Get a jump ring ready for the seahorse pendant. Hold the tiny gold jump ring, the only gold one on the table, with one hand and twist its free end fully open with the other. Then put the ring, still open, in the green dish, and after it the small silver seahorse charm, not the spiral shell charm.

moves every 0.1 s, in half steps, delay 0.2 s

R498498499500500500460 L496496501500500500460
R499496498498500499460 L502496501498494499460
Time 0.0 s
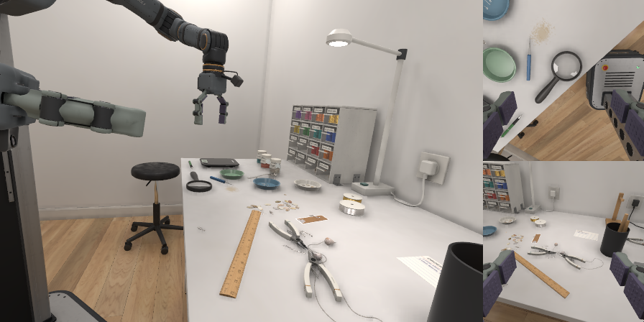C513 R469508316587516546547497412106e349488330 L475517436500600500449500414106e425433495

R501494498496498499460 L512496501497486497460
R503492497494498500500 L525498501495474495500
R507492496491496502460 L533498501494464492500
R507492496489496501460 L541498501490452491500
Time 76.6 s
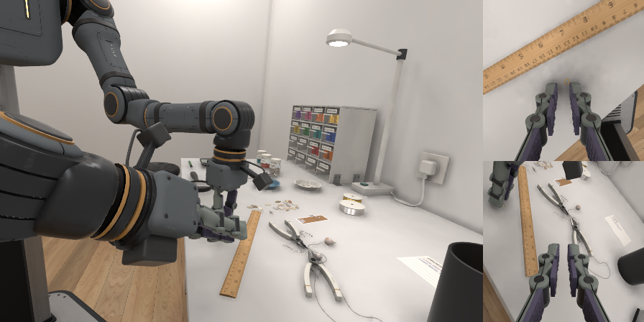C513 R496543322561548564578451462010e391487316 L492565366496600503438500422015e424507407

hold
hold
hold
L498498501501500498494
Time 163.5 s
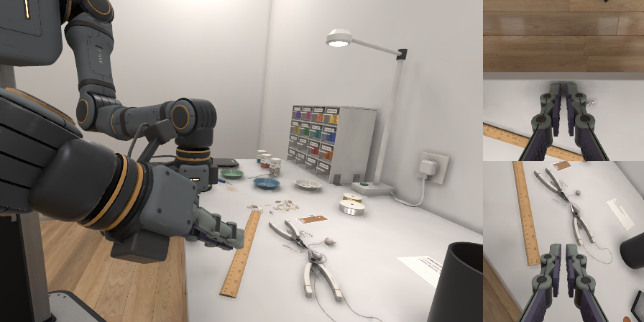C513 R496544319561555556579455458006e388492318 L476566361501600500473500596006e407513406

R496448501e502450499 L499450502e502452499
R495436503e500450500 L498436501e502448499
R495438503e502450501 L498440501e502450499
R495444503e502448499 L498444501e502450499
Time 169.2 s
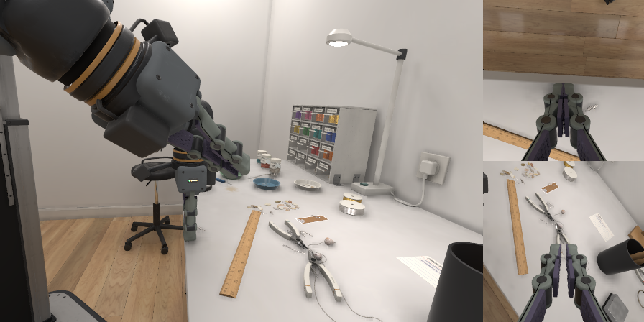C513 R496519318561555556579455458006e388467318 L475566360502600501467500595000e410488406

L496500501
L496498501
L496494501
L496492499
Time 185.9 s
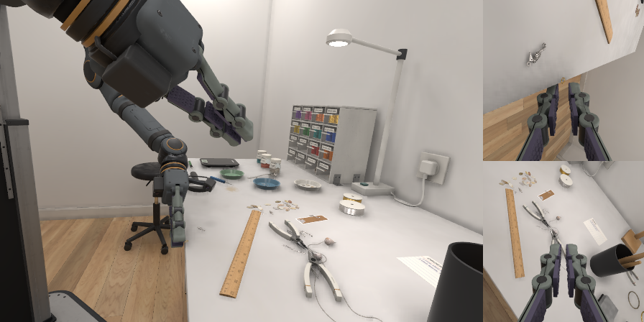C513 R496508319561555556579455458006e388457318 L469568359527557423528419449012e397485433

L502496499
L504496501
L504498501
L503498503
hold
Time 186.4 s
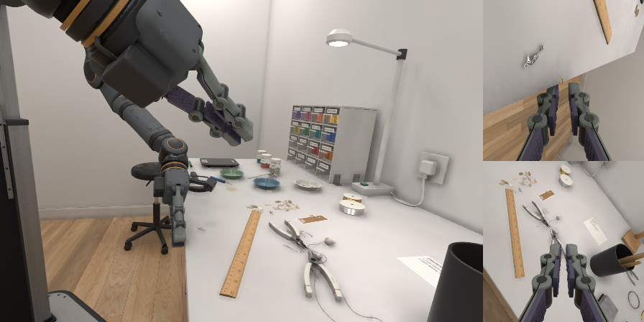C513 R496508319561555556579455458006e388457318 L470568359527557422528418449012e397485433

hold
hold
L504498501501500498488
hold
hold
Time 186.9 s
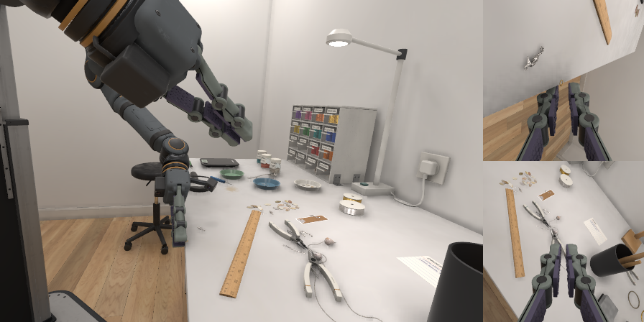C513 R496508319561555556579455458006e388457318 L470568359526557422528419449012e398485433

hold
hold
hold
hold
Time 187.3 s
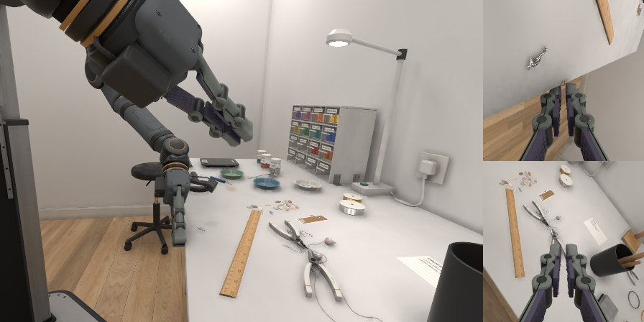C513 R496509319561555556579455458006e388457318 L470568359526558422528419449003e398485433

hold
hold
hold
L492498500499500502512
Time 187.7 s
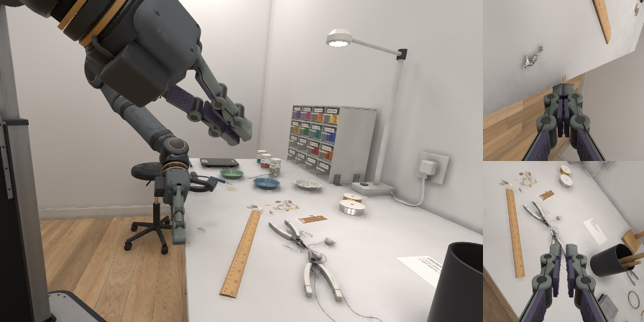C513 R496508319561555556579455458006e388457318 L470567359526557422528418449000e398485433

L480494497498504501500
L472484494497512495500
L472472494500520485500
L481470495505532474500
L487476496511540468500
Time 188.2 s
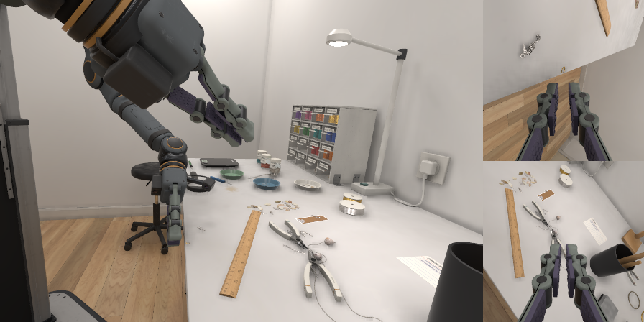C513 R496509319561555556579455458006e388457318 L467566358523556420524418449012e396485433

L494482498515546461500
L496484499516548459500
L496484499516548459500
L496484499516548459500
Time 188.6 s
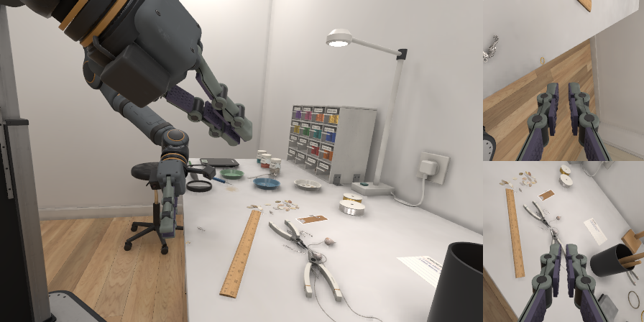C513 R496508319561555556579455458006e388457318 L465562357515558420493420441012e395485435

L496486499518550459500
L498488499517552461500
L500488500517552461500
L502488501517552463500
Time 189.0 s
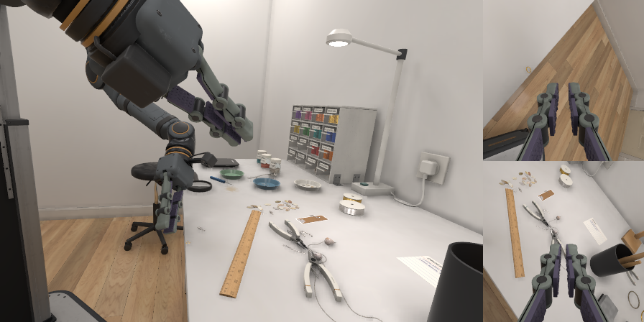C513 R496508319561555556579455458006e388457318 L465560357506564423454433441012e397485435

L502490501517552463500
L504490499516552465500
L504492499518554466500
L506492500517554467500
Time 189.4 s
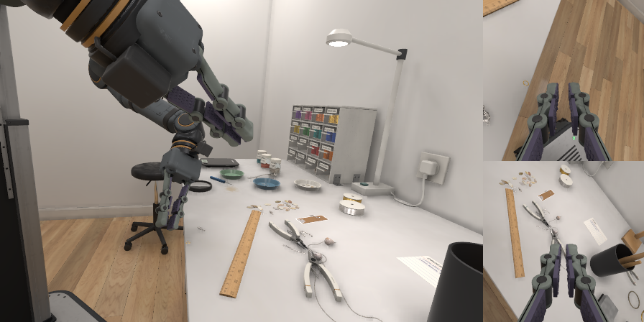C513 R496509319561555556579455458006e388457318 L466558357497571430422454457012e400485433

L506494500519556470500
L508494500519556470500
L508496500520556472500
L508496500520556472500
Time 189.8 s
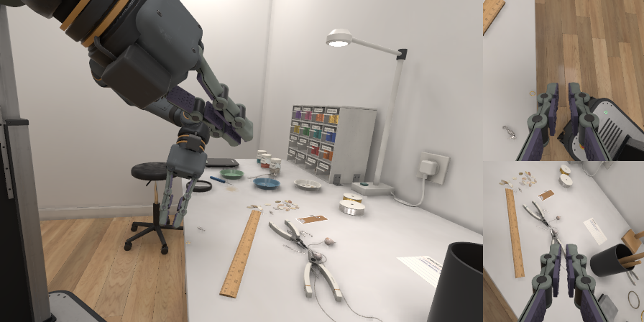C513 R496509319561555556579455458006e388457318 L467557357490580441404476484012e405484429

L511496499520558474500
L511496499519558476500
L511498499520558479500
L512498501520560479500
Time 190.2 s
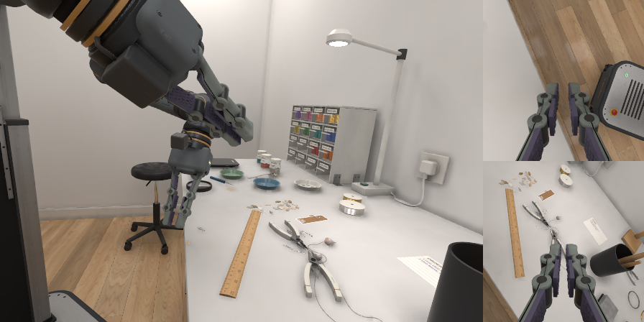C513 R496509319561555556579455458006e388457318 L469557357485588456402493518012e409482422

L512498501520560479500
L512498501520560481500
L512498501520560481500
L513500499518560480500
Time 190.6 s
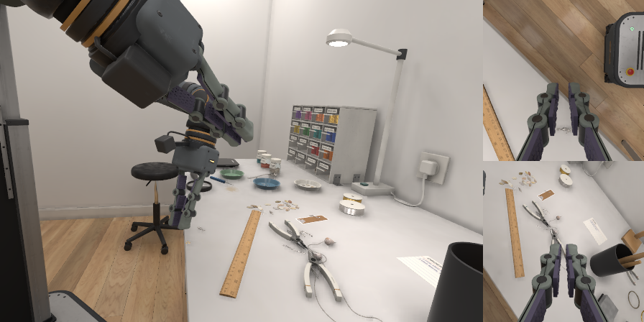C513 R496509319561555556579455458006e388457318 L471557357484594471413500550012e414479414

L513502499518560480500
L511504499517556482500
L508506500515552483500
L506508502512546487500
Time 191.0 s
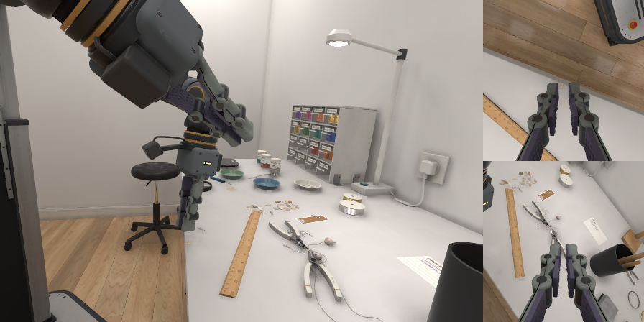C513 R496509319561555556579455458006e388457318 L474558357489599491443501582012e417475407

L503512503510540488500
L502514501505532489500
L499520502501520490500
L499524502498508491500
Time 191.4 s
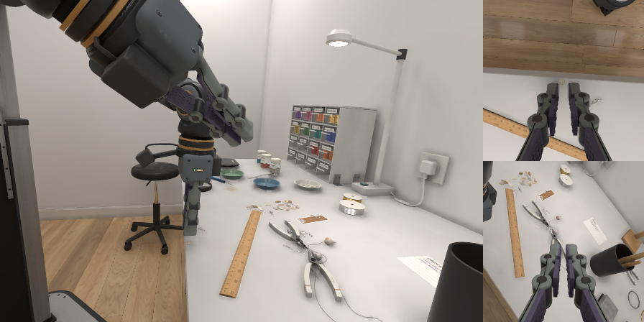C513 R496509318561555556579455458006e388457318 L476560357496600500469498595012e418473403

L498516501498502493500
hold
hold
hold
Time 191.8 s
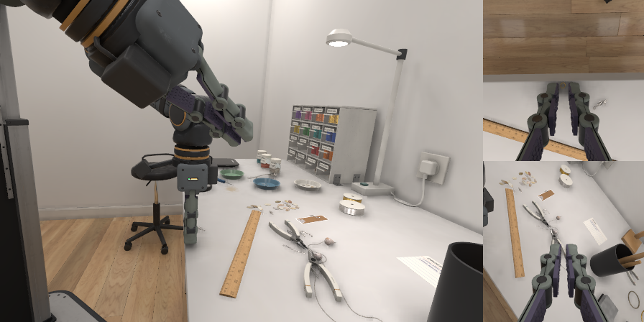C513 R496509319561555556579455458006e388457318 L476564357501600500475500597012e417473403

L499500498
L499502496
L501502496
L499502498
L498502499
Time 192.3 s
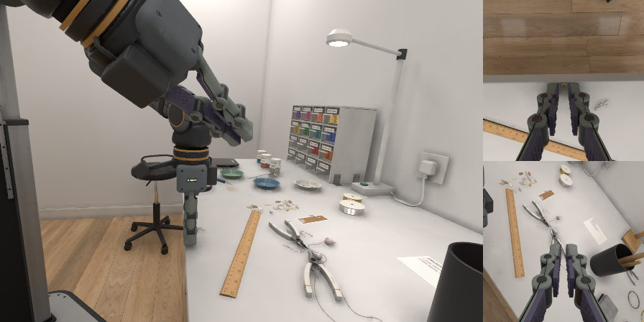C513 R496509319561555556579455458006e388457318 L476564357501600500475500597012e417473402

L498502499
L498502499
hold
L497502503
